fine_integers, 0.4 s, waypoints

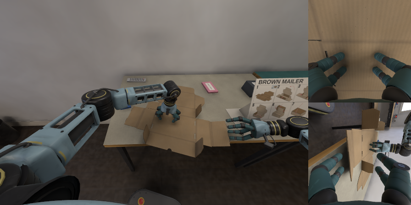R 495 -275 69, 1 88 -47, 0 47 88, 77, tips 19 -47 131, 19 47 131, -19 47 131, -19 -47 131. L 530 42 7, 0 0 -100, -1 -100 0, 61, tips 19 38 120, 19 -39 120, -19 -38 120, -19 38 120. Base. Camera 129 19 553, 67 18 -72, 25 -97 0
49515,-27470,6916,101,26932,16124,7736,1858,-4666,13122,1857,4690,13095,-1857,4701,13107,-1857,-4723,13068,53029,4246,681,-31410,143,-5,6057,1856,3789,11976,1857,-3888,12014,-1857,-3820,12024,-1857,3802,12023,0,0,0

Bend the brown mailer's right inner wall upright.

49683,-20836,8768,125,26504,16873,7708,1858,-4660,13127,1857,4681,13103,-1857,4739,13087,-1857,-4715,13076,52995,4291,-53,-31360,121,-36,5957,1856,3792,12034,1857,-3790,12014,-1857,-3627,12094,-1857,4172,12122,4,-14,-1
